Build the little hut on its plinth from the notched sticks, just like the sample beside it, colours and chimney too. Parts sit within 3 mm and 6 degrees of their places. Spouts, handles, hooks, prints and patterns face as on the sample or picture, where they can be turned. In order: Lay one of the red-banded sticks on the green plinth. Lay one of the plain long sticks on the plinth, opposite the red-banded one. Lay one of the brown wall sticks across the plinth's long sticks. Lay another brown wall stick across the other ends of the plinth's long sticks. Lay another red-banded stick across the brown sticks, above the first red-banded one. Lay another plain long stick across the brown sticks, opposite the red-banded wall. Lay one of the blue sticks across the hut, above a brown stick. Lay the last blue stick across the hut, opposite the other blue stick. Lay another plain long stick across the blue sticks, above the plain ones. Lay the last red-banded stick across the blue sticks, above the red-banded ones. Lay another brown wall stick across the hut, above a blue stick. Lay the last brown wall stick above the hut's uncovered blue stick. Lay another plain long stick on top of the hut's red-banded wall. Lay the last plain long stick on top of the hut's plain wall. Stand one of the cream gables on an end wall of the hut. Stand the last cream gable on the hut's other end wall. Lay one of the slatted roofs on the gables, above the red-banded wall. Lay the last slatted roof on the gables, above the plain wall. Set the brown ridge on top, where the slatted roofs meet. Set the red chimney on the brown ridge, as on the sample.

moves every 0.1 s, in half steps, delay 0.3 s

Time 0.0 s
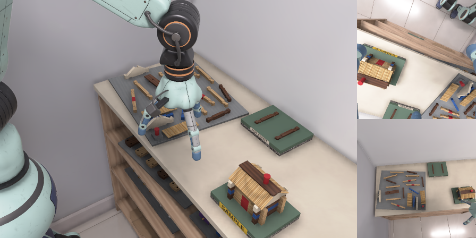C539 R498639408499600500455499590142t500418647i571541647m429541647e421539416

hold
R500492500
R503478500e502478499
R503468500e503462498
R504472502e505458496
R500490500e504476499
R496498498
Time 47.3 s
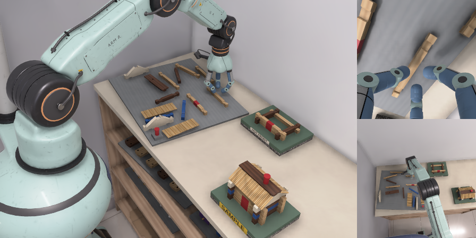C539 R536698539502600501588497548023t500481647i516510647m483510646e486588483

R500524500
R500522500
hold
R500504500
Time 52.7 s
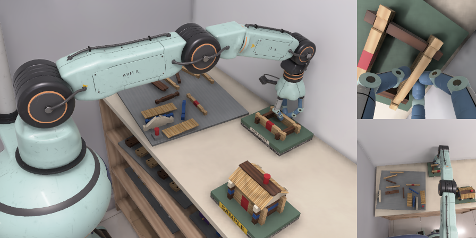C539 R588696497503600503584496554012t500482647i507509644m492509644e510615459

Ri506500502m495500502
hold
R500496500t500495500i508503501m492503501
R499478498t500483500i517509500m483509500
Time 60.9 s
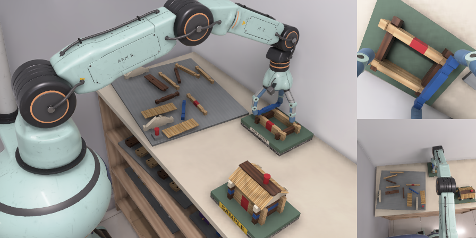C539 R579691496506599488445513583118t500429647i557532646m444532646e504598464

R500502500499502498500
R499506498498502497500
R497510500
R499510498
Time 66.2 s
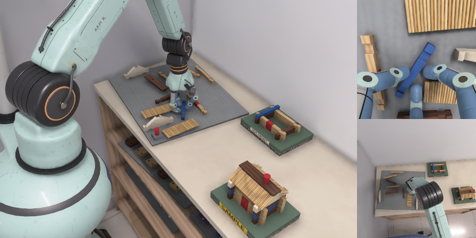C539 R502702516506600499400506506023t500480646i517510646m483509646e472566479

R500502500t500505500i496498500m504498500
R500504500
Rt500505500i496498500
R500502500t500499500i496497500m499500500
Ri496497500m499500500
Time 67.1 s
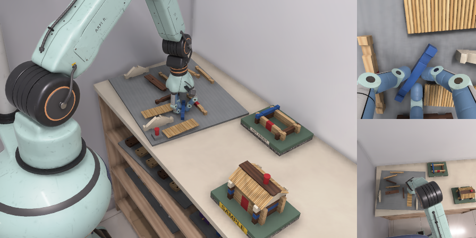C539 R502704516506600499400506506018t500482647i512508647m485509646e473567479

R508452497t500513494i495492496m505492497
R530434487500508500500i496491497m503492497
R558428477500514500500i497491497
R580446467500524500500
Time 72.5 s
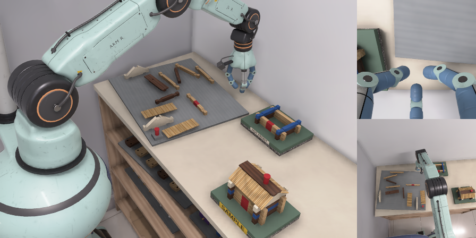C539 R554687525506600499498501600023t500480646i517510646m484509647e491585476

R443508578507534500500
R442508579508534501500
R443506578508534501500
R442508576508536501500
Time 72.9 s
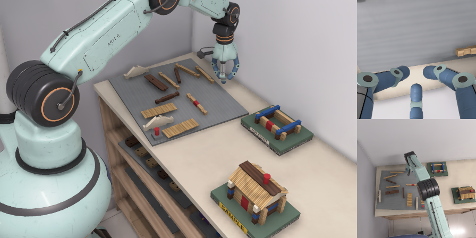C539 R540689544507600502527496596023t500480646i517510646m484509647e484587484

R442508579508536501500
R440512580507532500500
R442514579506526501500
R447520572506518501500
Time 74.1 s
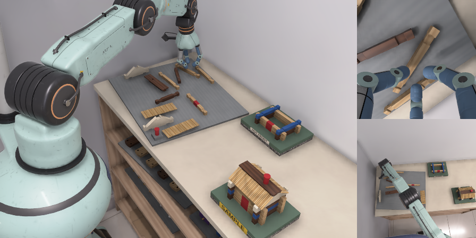C539 R510698583509599508569488571023t500480646i517510646m484509647e468611503

R500512500
R500522500
R500526500
R500520500
R500512500
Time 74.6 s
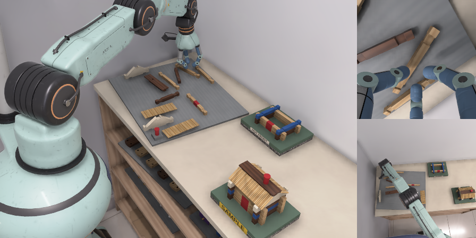C539 R510699583509599509569488571023t500480646i517510646m484509647e468612503

R500504500
hold
hold
R500502500t500505500i496498500m505497500
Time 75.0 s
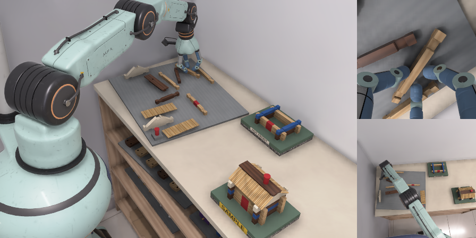C539 R510703583509599509569488571023t500480646i517510646m484509647e468615503

R500504500
R501504502t500505500i496497500m505497500
Rt500499500i496497500m500500499
R500504500t500503499i498498499m503498498
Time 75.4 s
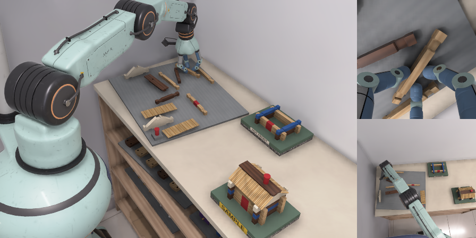C539 R510703583509599509569488571019t500482647i515509647m485509647e468615503

Rt500507497i493495496m508495496
R500500500t500512494i490493493m513492493
R500496500t500513494i489492493m512491493
R503476498t500513494i492493495m508491495
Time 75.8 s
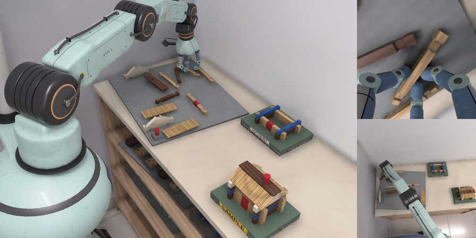C539 R510704583509599509569488571015t500483647i512508647m488508646e468616503

R508456491i495493497m503491497
R529448466498502501500i496492497
R554452439m503490496
R568466424500504503500
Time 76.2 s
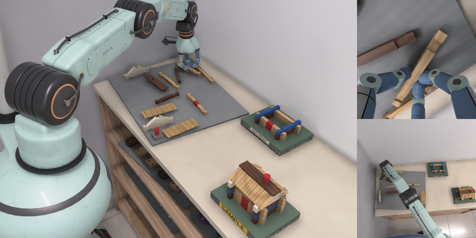C539 R510700583509599509569488571007t500484647i507507644m494507644e468614503

R572480419500506503500
R573488418497506502500t500512494i493494494m508493494
R573490418497508502500
R573492418498508501500
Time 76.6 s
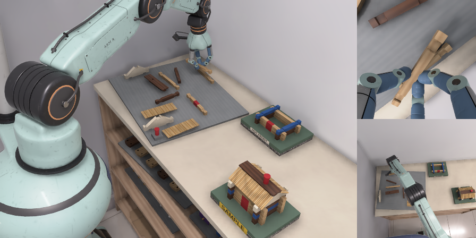C539 R522692570508599508571489569007t500483647i507506644m494506644e474599497

R574492415498506501500
R575492416497506502500
R575492416497508502500
R573492418498508501500
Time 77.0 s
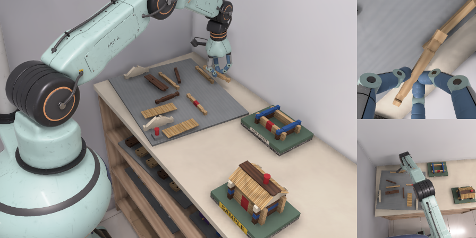C539 R539690552507600507575490566007t500484647i507507644m495507644e483592488

R572492416498508501500
R573492418497508502500
R575492416497506502500
R573492418498506501500
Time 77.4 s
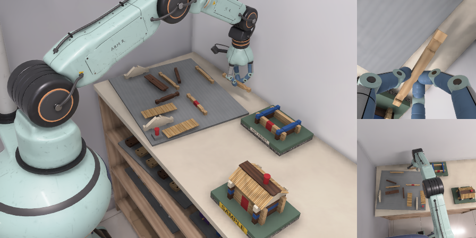C539 R555688534505600505578493562007t500484647i507507644m495507644e491590479

R572492416498508501500
R574494415498508501500
R573500418498506501500
R566506428498504501500
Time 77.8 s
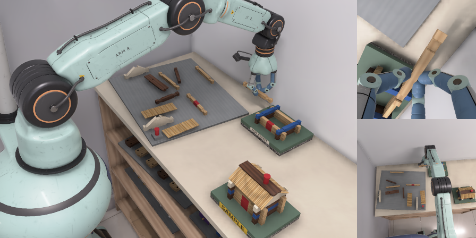C539 R571686516504600504582495558007t500484647i507507644m495507644e499594470

R553514438
R534520459
R518520481i493493496m507491495
R506512495
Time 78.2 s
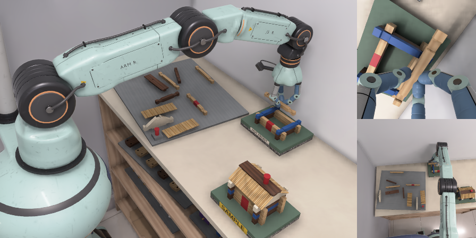C539 R586686499502600503584497554007t500484647i507507644m495507644e507605461

hold
hold
hold
hold
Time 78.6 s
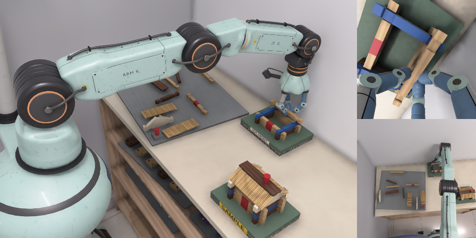C539 R590690495502600503584496554007t500484647i507507644m495507644e510613458

R498504501499504498500
R498508501499506498500
R500510500
R500512500
R500510500
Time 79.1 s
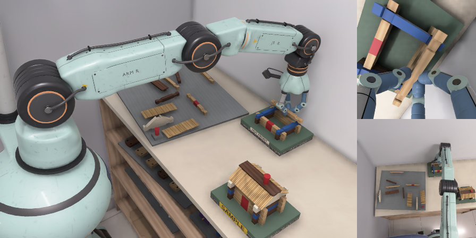C539 R590690495503600502584496553007t500484647i507507644m495507644e510613458

R500506500
R500504500
hold
hold
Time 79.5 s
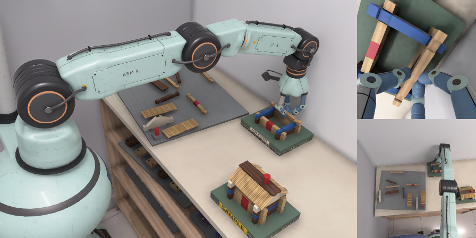C539 R590692495503600502585496552007t500484647i507507644m495507644e510614459

hold
Rt500506498i496497498m503495498
R500502500t500501500i499500500m501500500
Rt500498500i502501500m498501500
R501498502t500496500i504502500m496502500
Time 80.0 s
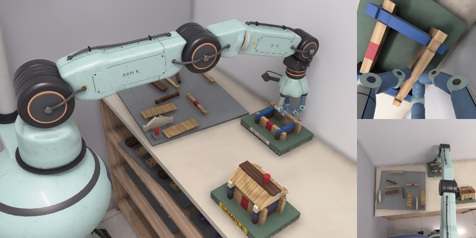C539 R590693495503600502585496552007t500484647i507507644m495507644e510614459

R501478502t500497499
R494458505
R463454518498502501500t500501500i503501501m496502501
R428464531t500501500i504501501m494501501
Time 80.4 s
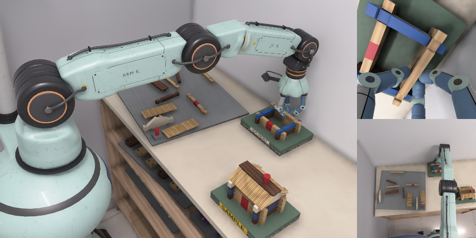C539 R590693496503600502585496552012t500481647i509508644m493508645e510614459

R408482541500502503500i505501501m494501501
R402500543498502504500i504500501m495500501
R401512544498502507500i503500501
R401514544498502507500
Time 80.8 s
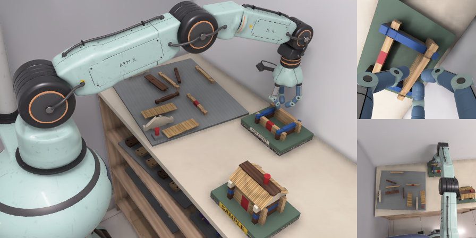C539 R582684499503600501586497551018t500480647i512509645m488510645e506597461

R402516543498504507500
R401516544498504507500
R402516546
R402516546498502504500
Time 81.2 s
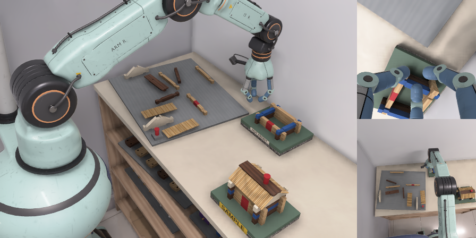C539 R560686508500600500587500550022t500481647i516510646m484510646e496582466

R401518544498502507500
R404522542498502507500
R414526539498502504500
R426530535498502504500
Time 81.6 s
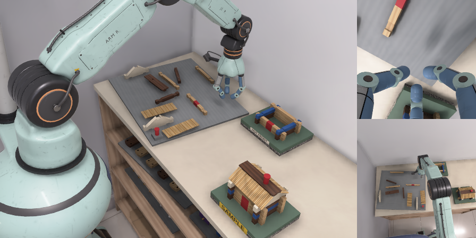C539 R538689518497600498588503548022t500481647i517510646m484510646e487575472

R454530522
R477526510
R492514503
hold
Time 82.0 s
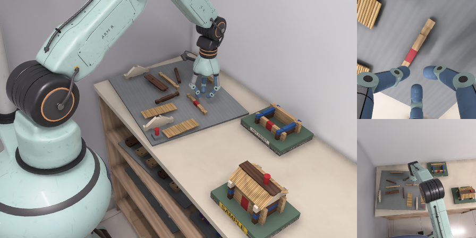C539 R519695526494600496588507547022t500481647i517510646m484510646e481574479

hold
R502512499
R499522498
R499524498
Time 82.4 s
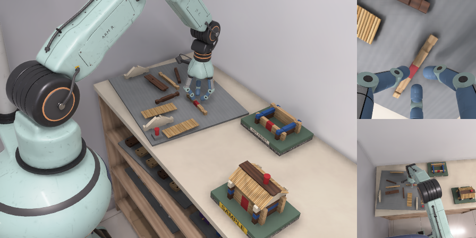C539 R516698527493600496588508546022t500481647i517510646m484510646e480576481

R500520500
R500514500
R500504500
hold
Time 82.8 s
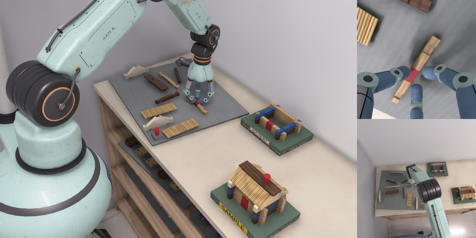C539 R516702527493600496588508546022t500481647i517510646m484510646e481578481

hold
hold
R500502500t500505500i497498500m503498500
R500504500
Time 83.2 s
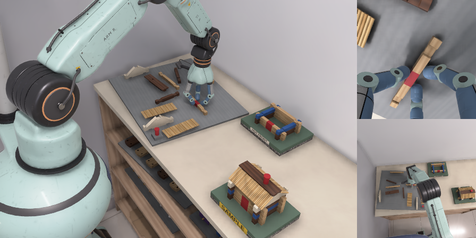C539 R516703527493600496588508546022t500481647i517510646m484510646e481579482

Rt500505500i496498500m503498500
R500502500t500499499i496498500m501499500
Rt500499499i496497500m499500500
Ri496497500
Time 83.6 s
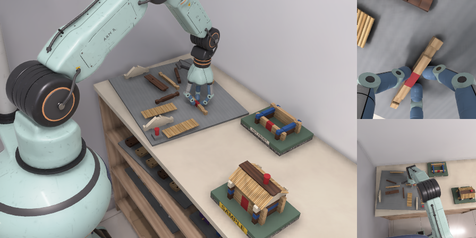C539 R516704527493600496588508546019t500483647i515509646m485509646e481579482

Rt500507498i496497498m505497498
R500496500t500512496i492495495m510494495
R503476498t500514494i489493492m514492492
R511456494i490492493m510492494
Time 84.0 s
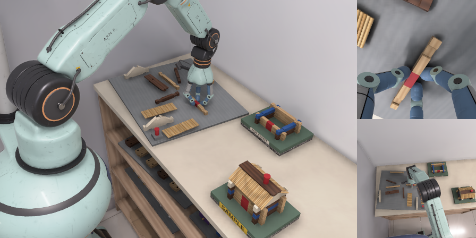C539 R516704527493600496588508546017t500481647i512507647m485509646e481580482

R536446475500498500500t500513494i494491495m505492496
R566448455t500512495i494492495m506493496
R584462442501496502500
R587476440
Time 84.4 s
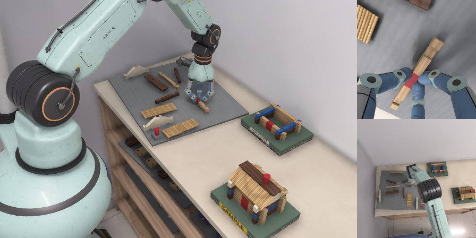C539 R517699526493600496588508546008t500484646i506507644m493507643e481576480

R590484440498496501500
R593484438497494500500
R590486437
R590488437500496500500
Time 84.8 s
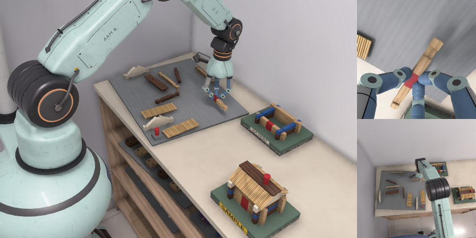C539 R531691517493600497587508549008t500484647i506507644m493507643e487574472

R592490439500496500500
R590492440499496498500
R581500444499496498500
R567510452
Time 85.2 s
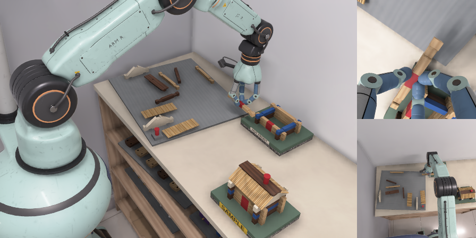C539 R551687504492600496585509551008t500484647i506507644m493507643e496580465

R546518468
R522520486
R508512497
hold
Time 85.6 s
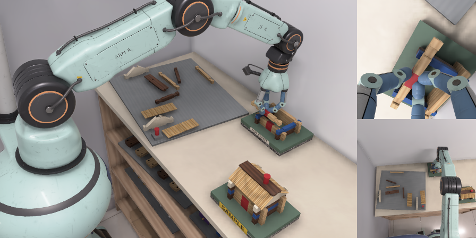C539 R572687490492600496584509554008t500484647i506507644m493507643e505591458

hold
R500502500
R497504500498500501500
R497508500496500501500
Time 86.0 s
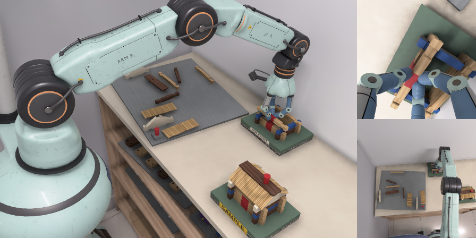C539 R575690489493600496584509554008t500484647i506507644m493507643e506595458

R498510501496500501500
R501510502
R502508499
R499508498
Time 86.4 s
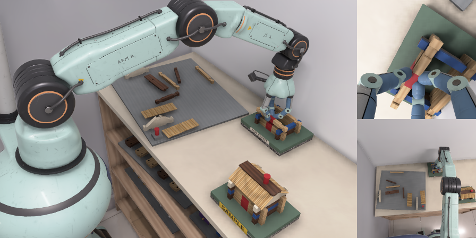C539 R574691488492599494584510554008t500484647i506507644m493507643e506595458

hold
hold
hold
Rt500510495i495493496m505494497
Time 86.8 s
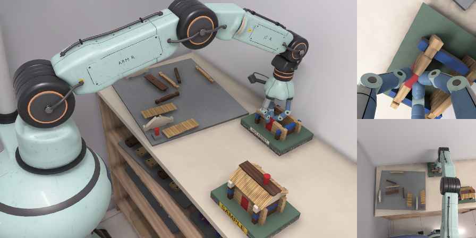C539 R574693488492599493584510554008t500484647i506507644m493507643e507597458

R500502500t500505497i501497499m499497500
R501502502t500498499i508501502m492501502
R501498502t500496500i511502503m490502503
R500478500i511502503m489503503
R492456503500498500500t500498500i508502502m492502502
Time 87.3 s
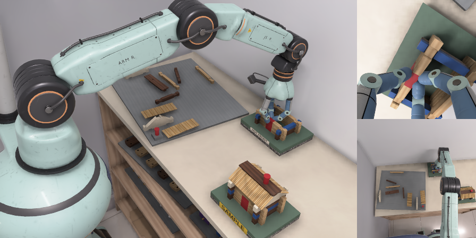C539 R574693488492599493584510554009t500484647i507508644m493508644e507597458

R461452522500490500500i503501501m497501501
R430462540503482500500i500501500m501500500
R424480545503472500500
R427494542503464500500
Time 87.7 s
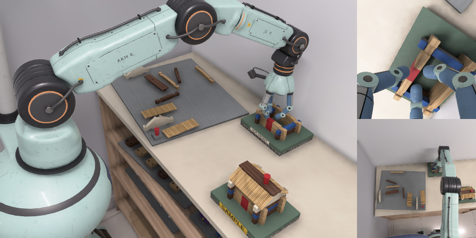C539 R573687489492599493583510555025t500480647i518510647m482510647e506594458

R433504538501462502500
R438506534503462500500
R438508534503460500500
R439508536503462500500
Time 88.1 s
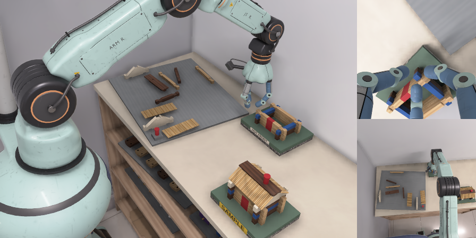C539 R557683498494600494569509572024t500480646i518510647m483510647e497579462

R439508536502462499500
R441508534500462500500
R441508534500462500500
R438510534501462502500
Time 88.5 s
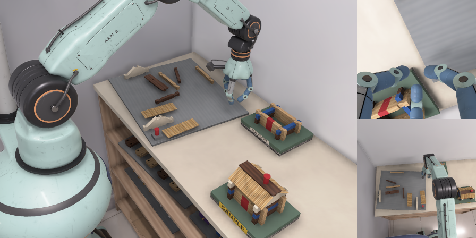C539 R543685505496600494545507589024t500480646i518511647m483510647e490573466

R438508534501462502500
R438508534500462500500
R438508534500462500500
R439508536502462499500
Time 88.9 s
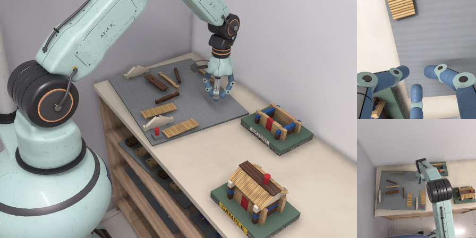C539 R530687513498600494517507598024t500480646i518511647m483510647e484569471

R439508536500462500500
R441508534500464500500
R438508534500462500500
R436508535500462500500
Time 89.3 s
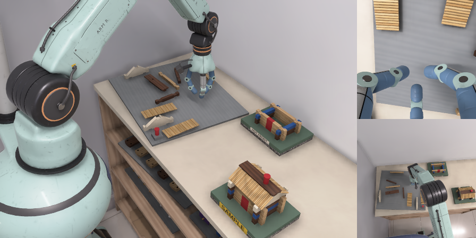C539 R517689520501600494489506599024t500480646i518511647m483510647e477566475

R435512536500462500500
R433516538500464500500
R432522539498470501500
R435528536498478501500
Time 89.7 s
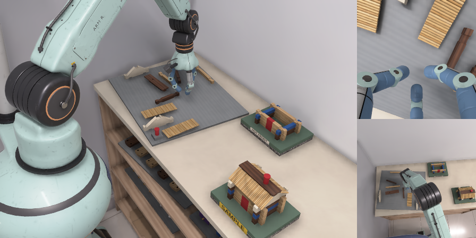C539 R505690526503600494464507593024t500480646i518511647m483510647e470565480

R455528526500488500500
R478524511
R492514503
hold
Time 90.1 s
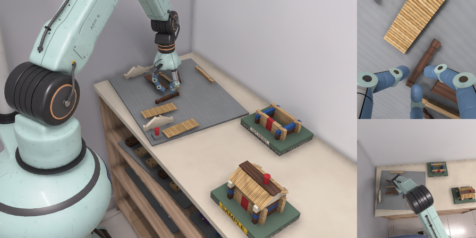C539 R490695534504600494444507583024t500480646i518511647m483510647e463567486

hold
hold
R502510499
R502520499
R502524499
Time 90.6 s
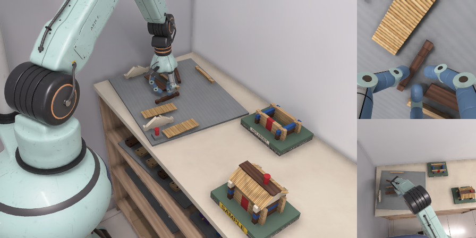C539 R487698536504600494443507582024t500480646i518511647m483510647e463569488

R500522500
R500512500
hold
hold
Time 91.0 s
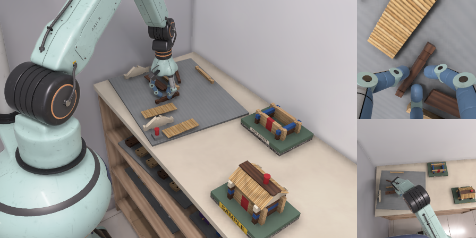C539 R487702535504600494443507582024t500480646i518511647m483510647e463571489

R500502500t500505500i495497500m504497500
R500504500
R500506500t500505500i495497500m504497500
Rt500499500i495497500m501500500
Rt500505498i495497498m505497498
